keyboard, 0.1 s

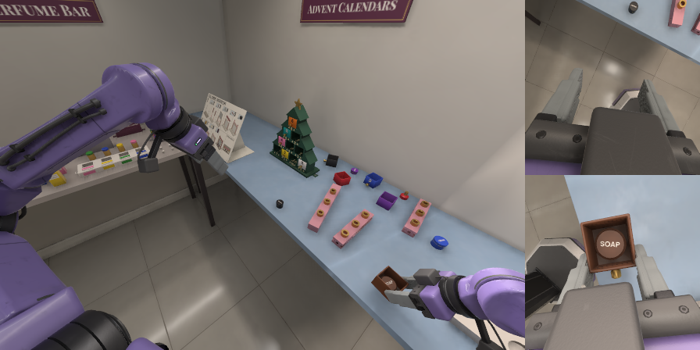R 348 529 196, -23 88 41, 86 -1 51, 53. L -129 268 387, 28 88 37, 80 0 -60, 72. Base. Camera 1468, 0 62 78, 100 0 0

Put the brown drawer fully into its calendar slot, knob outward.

R> a1 r6 e1 x2
